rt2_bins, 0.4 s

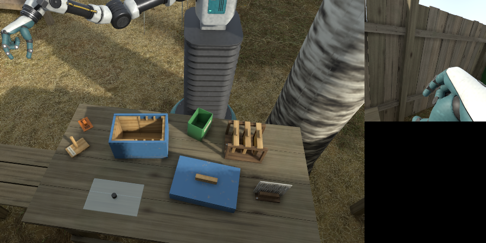R 537 -755 447, 60 6 -79, 54 -76 36, 24, tips 15 20 125, 15 74 125, 6 44 74, -10 40 66, -22 39 60. Base. Camera 1265 -162 1037, -60 0 -80, -2 100 1

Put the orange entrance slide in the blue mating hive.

0 127 128 128 128 128 128 191 128 128 128 128 128 128 128 128 128 128 128 128 128 128 128 116 101 113
